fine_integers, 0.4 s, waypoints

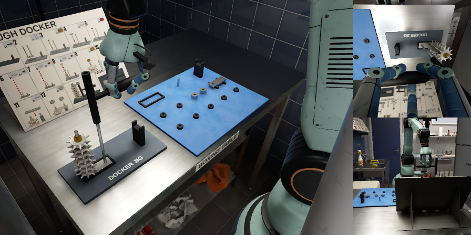R 417 95 235, 9 9 -99, 59 80 13, 29, tips 0 -22 146, 18 8 145, -22 13 147. Base. Camera -13 423 598, 47 -60 -65, -76 -64 4
41694,9453,23521,9580,29213,1792,2880,0,-2218,14583,1813,765,14518,-2170,1309,14681,0,0,0

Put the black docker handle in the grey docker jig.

41637,9912,23207,9528,29168,1363,1362,0,-2205,14578,1615,1005,14493,-1640,976,14476,-14,8,-1
